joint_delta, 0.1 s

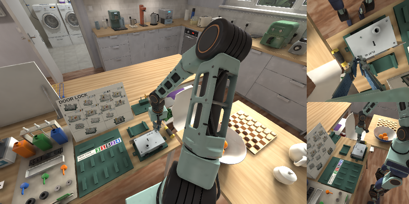R joints 45 39 37 124 -48 32 -148, 414 -90 101, 1 0 -100, 7 100 0, 9. Torso joints 430. Base. Camera -4 104 771, 67 -27 -69, -37 -93 0

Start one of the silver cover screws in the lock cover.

R497502497500497498503491
